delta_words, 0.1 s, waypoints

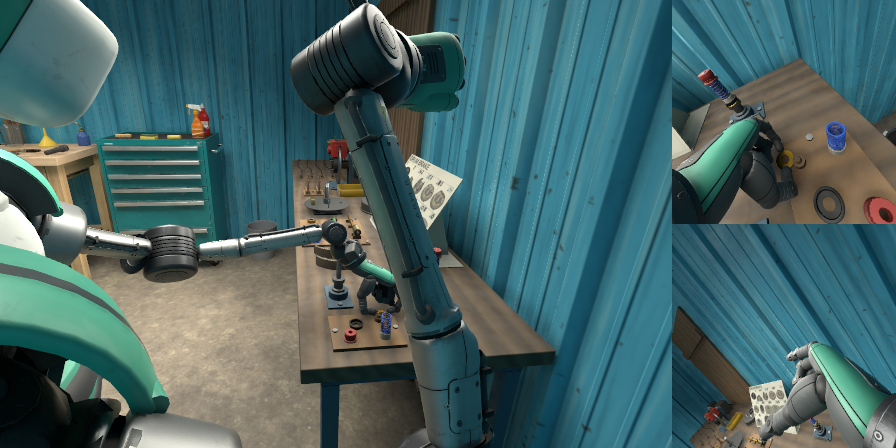R 89 -23 484, -8 17 98, 97 -21 11, 72, tips 15 -12 123, 15 106 124, 6 43 74, -10 40 66, -21 39 59. L 112 471 678, 4 97 -24, -98 -1 -19, 13, tips 17 -27 106, 18 -66 108, 6 -44 64, -10 -42 58, -22 -41 52. Camera 475, 1 35 94, 100 -2 0

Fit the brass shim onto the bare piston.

R right 0 close 1t500500500i501500500m500500500r500500500l500500501 L right 0 tipnear 1 close 13t500496499i500503499m500500500r500500500l500500500
